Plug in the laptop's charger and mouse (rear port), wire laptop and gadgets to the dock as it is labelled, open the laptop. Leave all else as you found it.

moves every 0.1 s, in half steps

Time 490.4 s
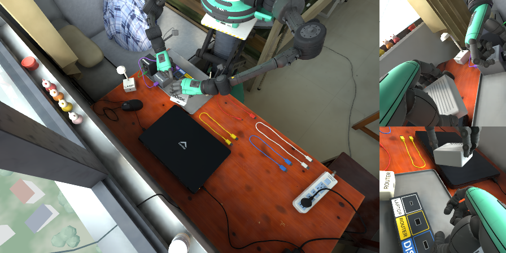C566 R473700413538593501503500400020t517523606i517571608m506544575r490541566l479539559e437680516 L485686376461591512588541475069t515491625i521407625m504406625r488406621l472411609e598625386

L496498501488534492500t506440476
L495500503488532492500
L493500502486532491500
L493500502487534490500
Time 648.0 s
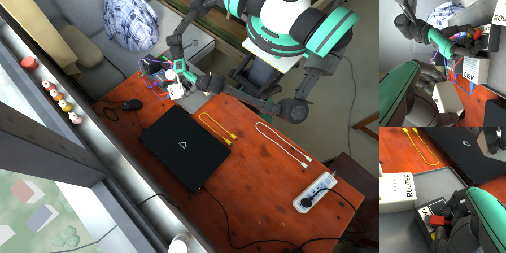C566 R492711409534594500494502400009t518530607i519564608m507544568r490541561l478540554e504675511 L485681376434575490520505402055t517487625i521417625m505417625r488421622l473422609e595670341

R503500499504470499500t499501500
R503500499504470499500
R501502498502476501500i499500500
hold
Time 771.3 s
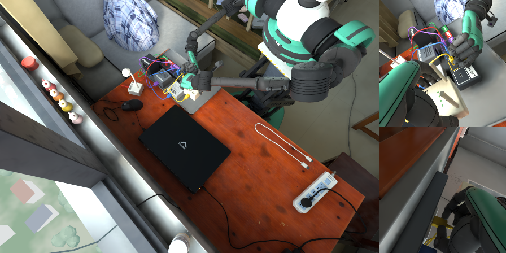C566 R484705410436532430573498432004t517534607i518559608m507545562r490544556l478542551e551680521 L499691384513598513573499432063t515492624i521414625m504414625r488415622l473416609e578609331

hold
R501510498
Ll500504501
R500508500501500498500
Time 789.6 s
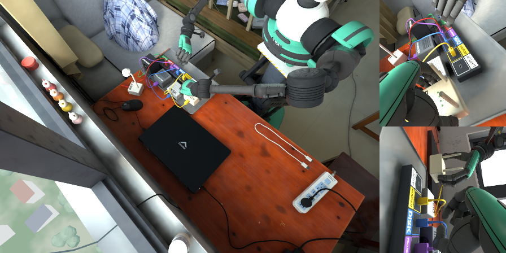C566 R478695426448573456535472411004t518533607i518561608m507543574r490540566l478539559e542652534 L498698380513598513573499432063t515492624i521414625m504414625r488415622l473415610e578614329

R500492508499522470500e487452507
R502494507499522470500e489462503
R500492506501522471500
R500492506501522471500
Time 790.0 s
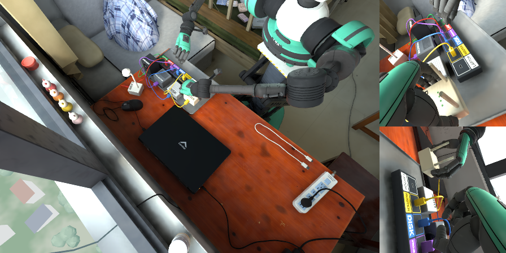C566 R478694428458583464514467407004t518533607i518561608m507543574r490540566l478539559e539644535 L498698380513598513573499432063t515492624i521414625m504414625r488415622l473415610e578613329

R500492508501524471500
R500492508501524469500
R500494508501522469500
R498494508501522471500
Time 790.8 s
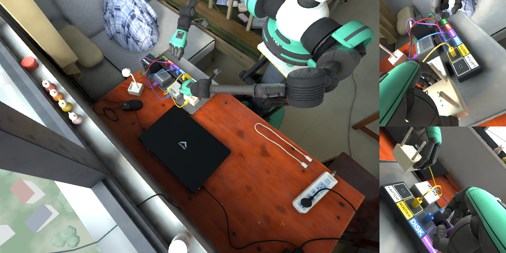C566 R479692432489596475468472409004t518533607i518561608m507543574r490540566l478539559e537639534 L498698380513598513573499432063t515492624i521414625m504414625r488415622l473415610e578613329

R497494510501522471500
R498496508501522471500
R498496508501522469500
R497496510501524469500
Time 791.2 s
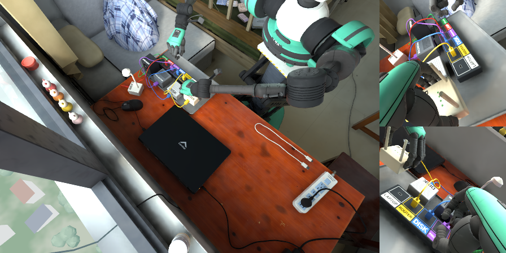C566 R479692434506597476449483416004t518533607i518561608m507543574r490540566l478539559e536637534 L498698380513598513573499432063t515492624i521414625m504414625r488415622l473415610e578613329

R497496510501524471500
R498496508501522471500
R498496508501520471500
R498496508501518477500
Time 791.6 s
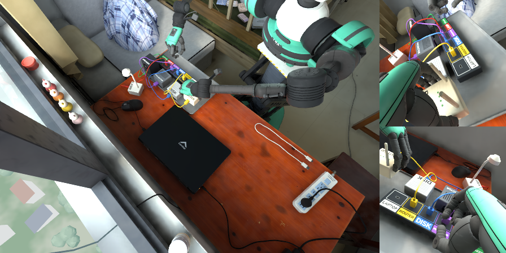C566 R479691436523594475434496425004t518533607i518561608m507543574r490540566l478539559e534635533 L498698380513598513573499432063t515492624i521414625m504414625r488415622l473415610e578613329

R498496506501514484500
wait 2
R502500501500500500500
hold
L501500503
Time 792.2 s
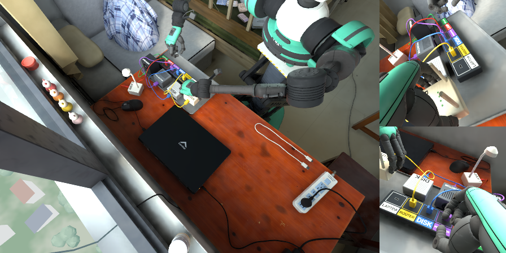C566 R479691436526593474430500429004t518533607i518561608m507543574r490540566l478539559e534635532 L498698380513598513573499432063t515492624i521414625m504414625r488415622l473415610e578613329

L506506508
L511514512
L510524514
L509532511500502500500
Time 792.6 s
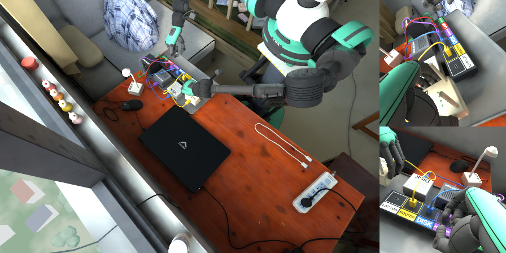C566 R479691436526593474430500429004t518533607i518561608m507543574r490540566l478539559e534635532 L500702383513598513573499432063t515492624i521414625m504414625r488415622l473415610e577614330

L506532506
L501524503r500509499l502503500
L500516500
L500512500
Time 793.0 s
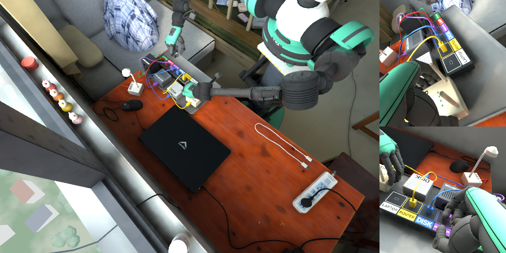C566 R479691436526593474430500429004t518533607i518561608m507543574r490540566l478539559e534635532 L501707383514598513572499431063t515492624i521414625m504414625r488415622l474416609e576617330

L500510500
L502508501l500504501
L502506501
hold
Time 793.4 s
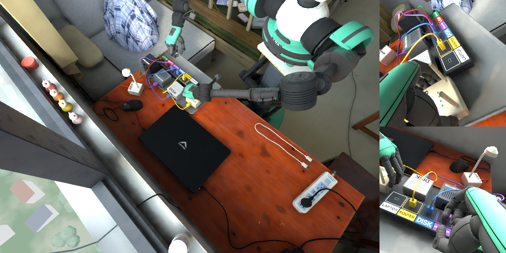C566 R479691436526593474430500429004t518533607i518561608m507543574r490540566l478539559e534635532 L501709383513598513572499431063t515492624i521414625m504414625r488415622l473416610e576619330

L500502500
hold
Ll501502500
hold
Lt503451487i499527496m501513498r500507500
Lt500483499i499509500m500505500r500502500l500501500
Lt500501500i500499500m500499500r500499500l500499500
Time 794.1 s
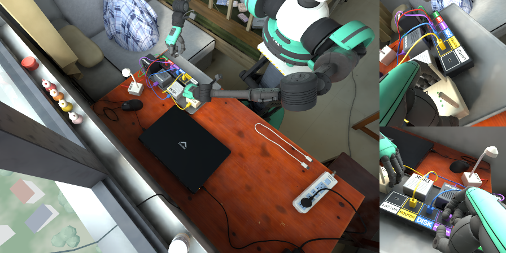C566 R479691436526593474430500429004t518533607i518561608m507543574r490540566l478539559e534635532 L501709383513598513572499431064t515493624i521414625m504414625r488415622l473416609e576619330

Lt500501500r500498500
L502500501498500499500t500501500i500498500m500498500r500498500l500498500
Lt500501500i500498500m500498500r500497500l500498500
L500500500t500503499i500494500m500494500r500494500l501498500
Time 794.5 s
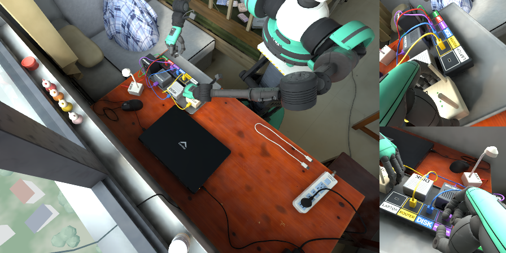C566 R479691436526593474430500429004t518533607i518561608m507543574r490540566l478539559e534635532 L501709383513598512572499431070t515497624i521412625m504412625r487412622l472413609e576619330

Lt500508499i500490500m500490500r500489500l501493498
Lt500507500i500490500m500489500r500489500l500491497
Lt500503501i500495500m500494500r500495500l499492497
Lt500499501i500501500m500499500r500500499
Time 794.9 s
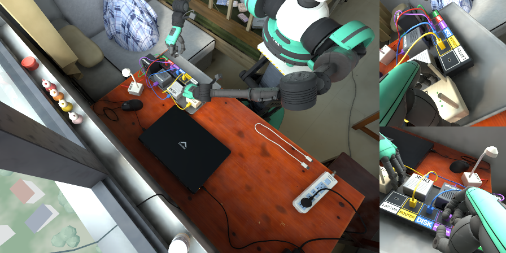C566 R479691436526593474430500429004t518533607i518561608m507543574r490540566l478539559e534635532 L501709383514598512572499431088t515504624i521401625m504401625r487401622l473405607e576619330

Li500504500m500503500r500503499l499500500
Lt500498500i500504500m500504500r500503500l500501500
Lm500504500
Lm500502500
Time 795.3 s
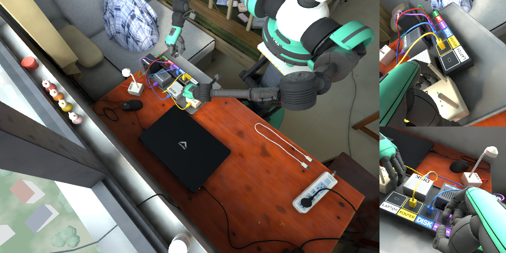C566 R479691436526593474430500429004t518533607i518561608m507543574r490540566l478539559e534635532 L501709383514598512572499431081t515501624i521405625m504405625r488405622l472405606e576619330

hold
hold
R500490500t499494500i499506500 L497472497
R500482500t499489501i499510500 L494442494
R500478500 L493412489499502502500
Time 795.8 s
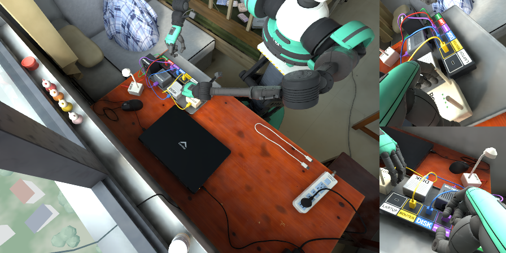C566 R478689436526593474430500429012t517528607i517566608m507544574r490540566l478539559e534635533 L500703383513598512572499431080t515501624i521406625m504405625r488405622l472405606e577616330

R502478501t499494500 L494402486497506503500
R503478499t500498499 L500418479493514510500
R501480498 L509444478488522517500
R500486500 L515468479485528521500
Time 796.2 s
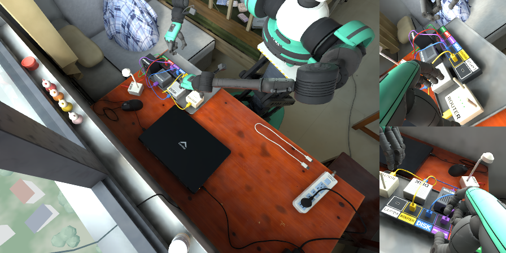C566 R479685436526593474430500429020t517523607i517571608m507544574r490540566l478539559e534635533 L500687379507600506566500424080t515501624i521406625m504405625r488405622l472405606e582607328

L517480480485530521500
L519490481485530521500
L520494481485528521500
L520496481485528521500
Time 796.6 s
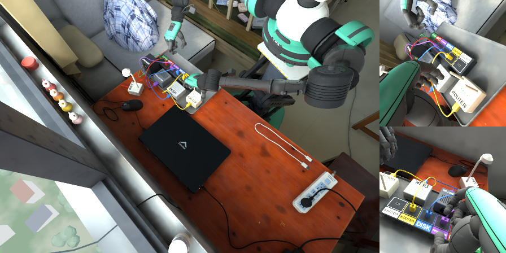C566 R479684436526593474430500429020t517523607i517571608m507544574r490540566l478539559e534635533 L503684374491600496548500412080t515501624i521406625m504405625r488405622l472405606e587605324

L519498481485528521500
L519500481485528521500
L521500479485530521500
L521500479485530521500
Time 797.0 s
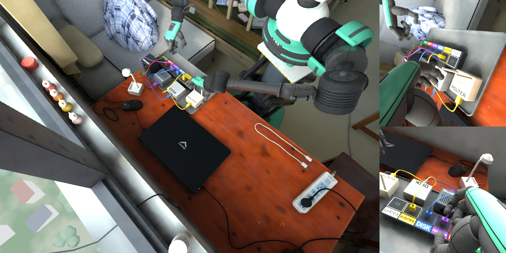C566 R479684436526593474430500429020t517523607i517571608m507544574r490540566l478539559e534635533 L506684370474596489528496404080t515501624i521406625m504405625r488405622l472405606e593606319

L521502479485528521500
L519502481485528521500
L519500481484528518500
L520500481484528518500
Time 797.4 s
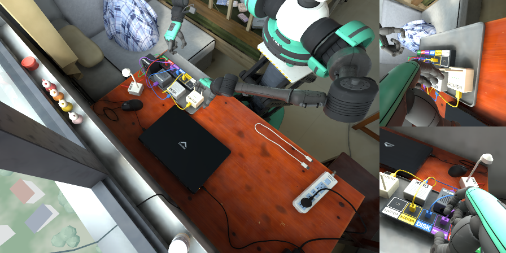C566 R479684436526593474430500429020t517523607i517571608m507544574r490540566l478539559e534635533 L510684366458589486509488401080t515501624i521406625m504405625r488405622l472405606e600607315

L521500479483528520500
L519502479483528520500
L519502479483528520500
L519502479483528520500
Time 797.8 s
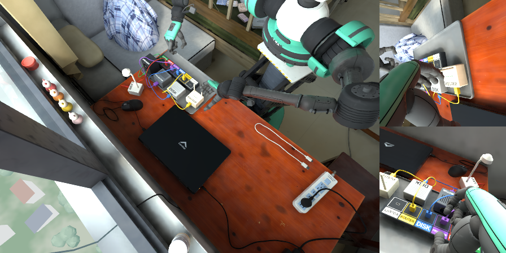C566 R479684436526593474430500429020t517523607i517571608m507544574r490540566l478539559e534635533 L513684361442580486491477403080t515501624i521406625m504405625r488405622l472405606e607609311

L519500479481528519500
L519500479482528517500
L519502479482528517500
L519502479481528519500
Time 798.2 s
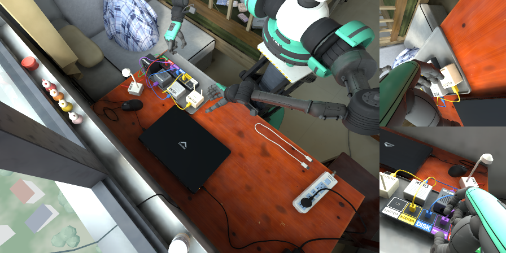C566 R479684436526593474430500429020t517523607i517571608m507544574r490540566l478539559e534635533 L517684357429569490475462411080t515501624i521406625m504405625r488405622l472405606e614612308

L517502478481528519500
L517502478481526519500
L517502478480526519500
L520502477480526519500
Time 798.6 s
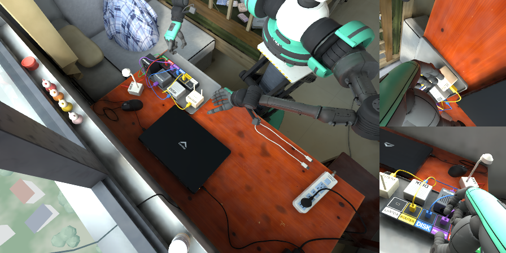C566 R479684436526593474430500429020t517523607i517571608m507544574r490540566l478539559e534635533 L520684354419558496467448421080t515501624i521406625m504405625r488405622l472405606e621615306

L520502477480526519500
L518502476480526519500
L517502478480528517500
L515502478480528517500
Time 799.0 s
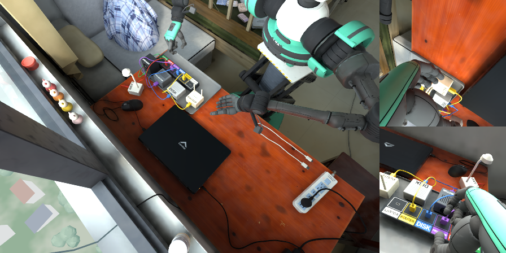C566 R479684436526593474430500429020t517523607i517571608m507544574r490540566l478539559e534635533 L524684349411545507460431440080t515501624i521406625m504405625r488405622l472405606e630619304

L515502478480526519500
L517502478480526519500
L517502478480526517500
L516500476478528516500
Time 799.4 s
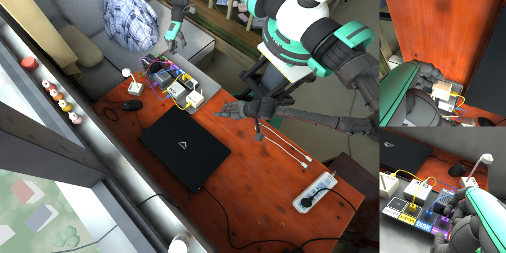C566 R479684436526593474430500429020t517523607i517571608m507544574r490540566l478539559e534635533 L527684345408536517460419456080t515501624i521406625m504405625r488405622l472405606e637623304

L515500478479526514500
L509500486486516510500
hold
hold
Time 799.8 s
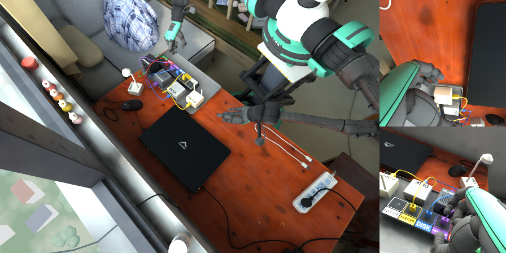C566 R479684436526593474430500429020t517523607i517571608m507544574r490540566l478539559e534635533 L529684342408530527463411472080t515501624i521406625m504405625r488405622l472405606e642625304

R500500500 L507500492490510505500
L514500481481522513500
L518500476478526516500
L516500476476526516500
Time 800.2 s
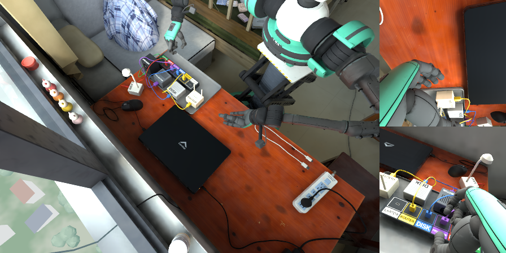C566 R479684436526593474430500429020t517523607i517571608m507544574r490540566l478539559e534635533 L532684339410527535467407486080t515501624i521406625m504405625r488405622l472405606e646627305

L513500477474526515500
L513500477475526513500
L515500478475526513500
L515498478475526513500
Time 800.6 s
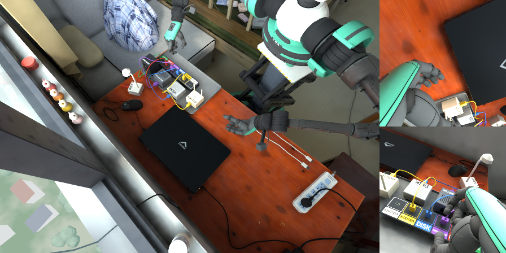C566 R479684436526593474430500429020t517523607i517571608m507544574r490540566l478539559e534635533 L534684335415525546475403507080t515501624i521406625m504405625r487405622l472405606e651629306

L513498477474524515500
L513498479474524515500
L515500479475526513500
L515500478475526513500
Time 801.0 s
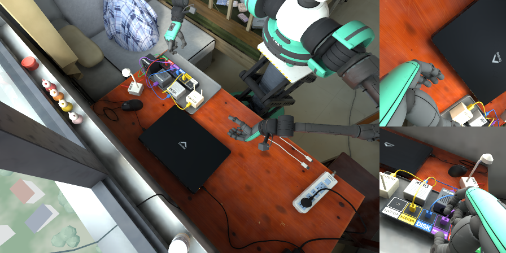C566 R479684436526593474430500429020t517523607i517571608m507544574r490540566l478539559e534635533 L538684331423526558491405530080t515501624i521406625m504405625r487405622l472405606e656631308

L513498477475526513500
L513498477473524513500
L513498479474524511500
L515496479474526511500
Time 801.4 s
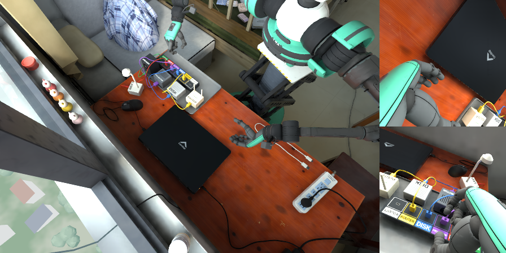C566 R479684436526593474430500429020t517523607i517571608m507544574r490540566l478539559e534635533 L541684327431530565504411546080t515501624i521406625m504405625r487405622l472405606e660632309

L515496479474526511500
L515498479474526511500
L513498479472526510500
L512496481472526508500
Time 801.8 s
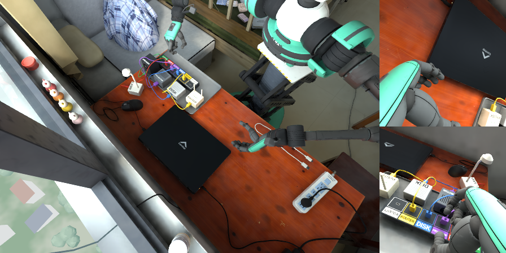C566 R479684436526593474430500429020t517523607i517571608m507544574r490540566l478539559e534635533 L545683322443540572524424561080t515501624i521406625m504405625r487405622l472405606e662633310

L512496481472524508500
L514496481472524508500
L514496481471524506500
L514496481471524506500
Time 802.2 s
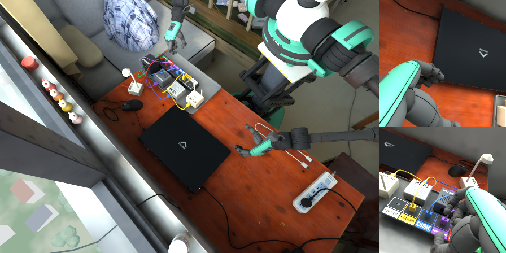C566 R479684436526593474430500429020t517523607i517571608m507544574r490540566l478539559e534635533 L548683319452550572537438569080t515501624i521406625m504405625r487405622l472405606e665634311

L512496481471524506500
L514496481471524506500
L514496481469524505500
L514496481470524503500e508508507
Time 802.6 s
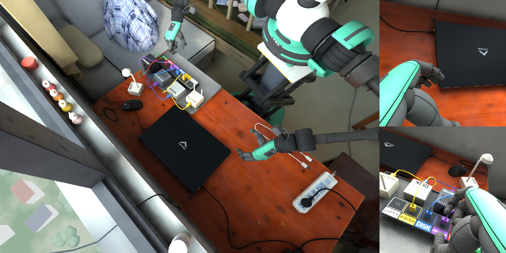C566 R479684436526593474430500429020t517523607i517571608m507544574r490540566l478539559e534635533 L551683314464566566554457572080t515501624i521406625m504405625r487405622l472405606e667634313

L514496483472524504500e508510507
L514496483471524506500e510510507
L514496483469524505500e510506507
L515498484470524503500
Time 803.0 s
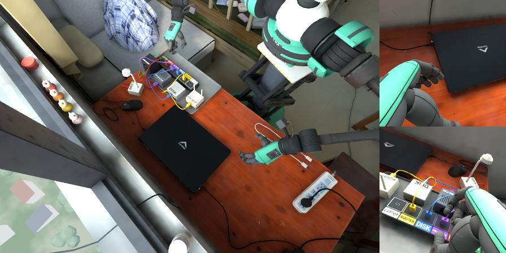C566 R479684436526593474430500429020t517523607i517571608m507544574r490540566l478539559e534635533 L555683310472578556568475569080t515501624i521406625m504405625r487405622l472405606e669636314

L515496484470524503500
L514496483470524503500
L514498483471524506500
L515498486472524504500
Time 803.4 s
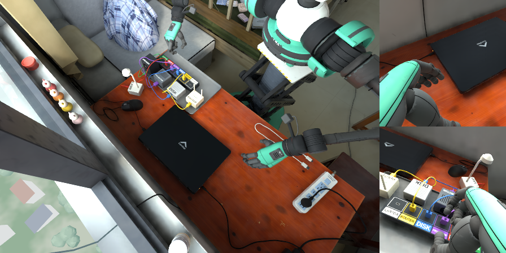C566 R479684436526593474430500429020t517523607i517571608m507544574r490540566l478539559e534635533 L558683306479588542580491559080t515501624i521406625m504405625r487405622l472405606e671637316

L512498487476518503500
L509498490482514503500
hold
hold
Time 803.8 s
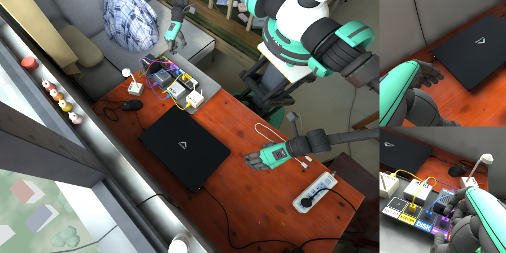C566 R479684436526593474430500429020t517523607i517571608m507544574r490540566l478539559e534635533 L560683304481593532586500551080t515501624i521406625m504405625r487405622l472405606e673638317

L500500500500500500500
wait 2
B498504502
B495511507
B492519512
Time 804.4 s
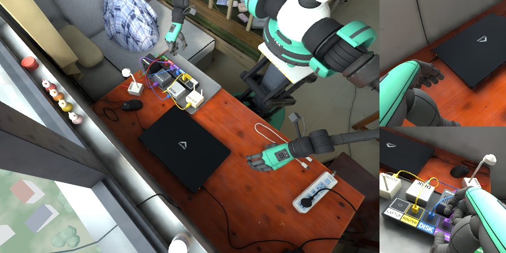C566 R480685433527593474431500428020t517523607i517571608m507544574r490540566l478539559e535635531 L563683302481593532586500552080t515501624i521406625m504405625r488405622l472405606e676638316

R506496495500500500500 B488526516
R506496495 B485533519
B482539523
B481543526
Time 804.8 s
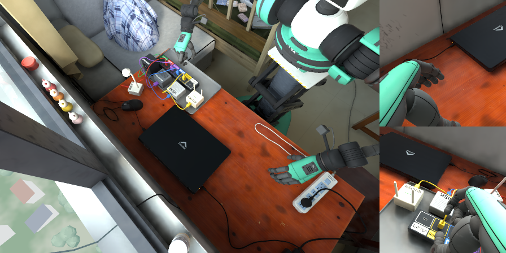C566 R492684418528593475435500424020t517523607i517571608m507544574r490540566l478539559e541635518 L581683291479593531583500556080t515501624i521406625m504405625r487405622l472405606e694638312

B479545528
B478547529
B478548529
B478547529
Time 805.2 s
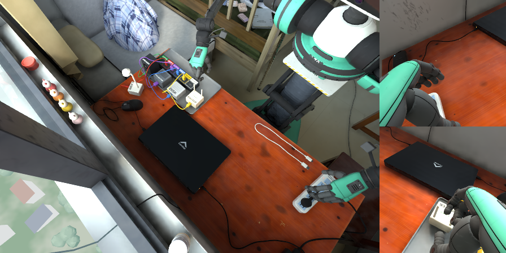C566 R512684396530593478441500419020t517523607i517571608m507544574r490540566l478539559e552635500 L612683276477593529578500563080t515501624i521406625m504405625r487405622l472405606e722638306

B479545527
B481541525
B484536522
B486530519
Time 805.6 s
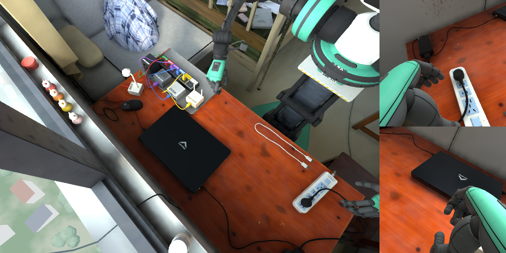C566 R531684377532593480448500415020t517523607i517571608m507544574r490540566l478539559e564635484 L640683266474593528573500569080t515501624i521406625m504405625r487405622l472405606e747638304

B489524515
B493517510
B497509505
hold
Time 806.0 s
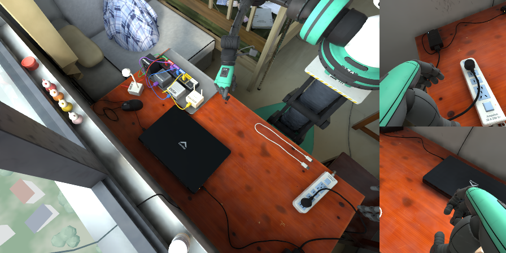C566 R540684369532593481450500413020t517523607i517571608m507544574r490540566l478539559e569635477 L652683261473593527571500571080t515501624i521406625m504405625r487405622l472405606e758638303

hold
hold
hold
hold
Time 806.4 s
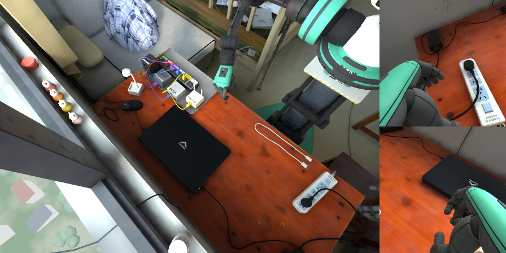C566 R539684370532593481450500413020t517523607i517571608m507544574r490540566l478539559e569635477 L651683262474593527571500571080t515501624i521406625m504405625r487405622l472405606e757638303

hold
hold
hold
hold
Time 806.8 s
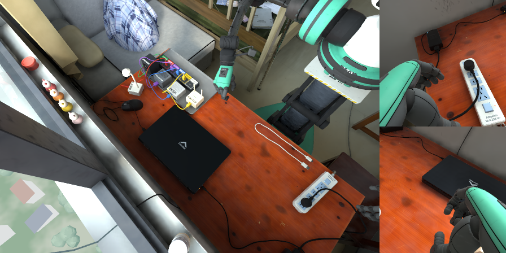C566 R539684370532593481450500413020t517523607i517571608m507544574r490540566l478539559e569635477 L651683262474593527571500571080t515501624i521406625m504405625r487405622l472405606e757638303

hold
Re504512499
R499500502e503520499
Re504532499
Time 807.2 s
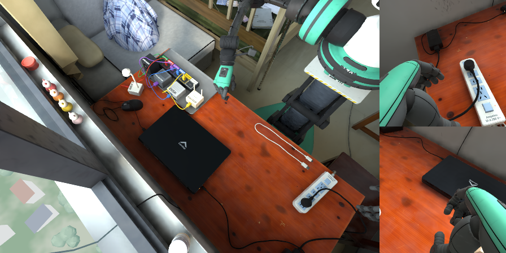C566 R539684370532593481450500413020t517523607i517571608m507544574r490540566l478539559e569638477 L651683262474593527571500571080t515501624i521406625m504405625r487405622l472405606e757638303

R499500502e503536497
Re506550495
Re507564490
Re513580485
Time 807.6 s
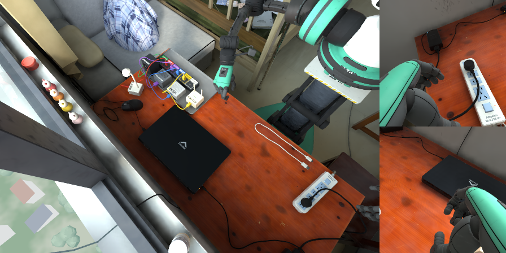C566 R539684370532593481450500413020t517523607i517571608m507544574r490540566l478539559e570648476 L651683262473593527571500571080t515501624i521406625m504405625r487405622l472405606e757638303

Re513584477
Re516586469
Re518584462
R500500500e521580454
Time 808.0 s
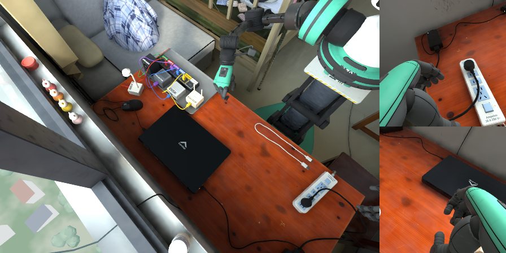C566 R539684369532593481450499413020t517523607i517571608m507544574r490540566l478539559e574666470 L651683262473593527571500571080t515501624i521406625m504405625r487405622l472405606e757638303

Re520576448
Re522572442
Re522568436
R502500501e524562430
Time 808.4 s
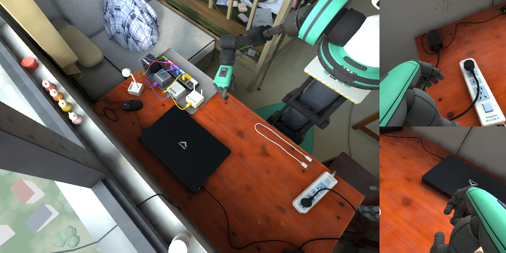C566 R539684370532593481450499413020t517523607i517571608m507544574r490540566l478539559e579681458 L651683262474593527571500571080t515501624i521406625m504405625r487405622l472405606e757638303

Re520548437
hold
hold
hold
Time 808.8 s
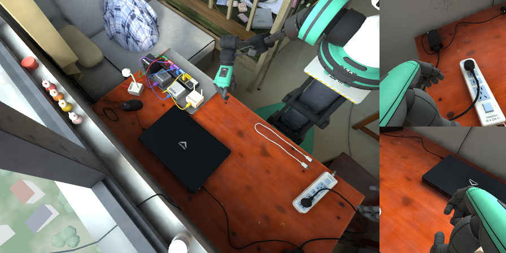C566 R539684370532593481450499413020t517523607i517571608m507544574r490540566l478539559e581688450 L651683262473593527571500571080t515501624i521406625m504405625r487405622l472405606e757638303

R515506479500506500500
R530512457500514500500
R547518437500520500500
R555520425500524500500e522524469
